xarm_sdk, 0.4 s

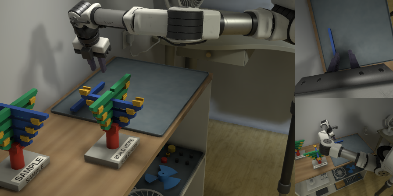R 817 -123 153, -15 -34 -93, -92 39 1, 28. Base. Camera 647 1374 814, 0 -89 -46, -100 -1 1
arm.set_servo_cartesian([817.2, -123.3, 153.2, 179.5, -22.0, -112.7])
arm.set_gripper_position(215)
base.move(0.0, 0.0, 0.0)

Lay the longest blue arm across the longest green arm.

arm.set_servo_cartesian([838.2, -200.3, 94.4, 179.9, -21.9, -112.8])
